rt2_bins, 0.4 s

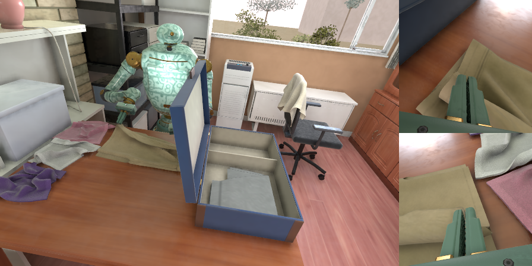R 521 -205 88, 85 -13 -51, -16 -99 0, 3. L 650 181 71, 80 29 -53, 31 -95 -5, 1. Base. Camera 1558 291 709, -85 -2 -52, -8 99 9

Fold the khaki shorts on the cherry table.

0 111 129 106 128 126 123 255 121 129 119 127 120 119 252 128 128 128
